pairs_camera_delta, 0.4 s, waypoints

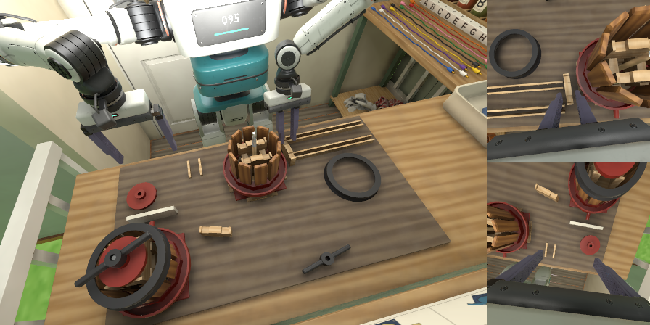R -252 -29 563, 5 54 84, -96 25 -10, 128. L 145 -82 726, 13 75 65, -96 27 -12, 32. Base. Camera 664, -5 -54 -84

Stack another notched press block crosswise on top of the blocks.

R: position x=+0 y=+0 z=+0 | L: position x=+2 y=+21 z=+37 rotation rx=-0.1 ry=+0.5 rz=-0.3 | base forward=+0 left=+0 turn_left=+0.0
